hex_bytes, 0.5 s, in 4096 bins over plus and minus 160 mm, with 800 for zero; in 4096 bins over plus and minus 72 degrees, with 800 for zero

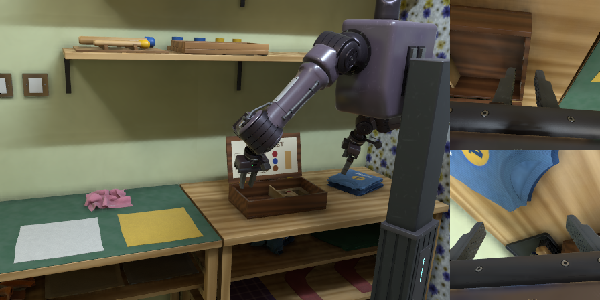R 531 525 1742, -16 90 41, -25 36 -90, 110. L 99 537 1470, -12 94 32, -93 0 -36, 26. Base. Camera 662, 1 27 96, 100 -4 0

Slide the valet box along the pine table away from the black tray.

8008008008008008000008D580AA387FB7F4802C39800800800
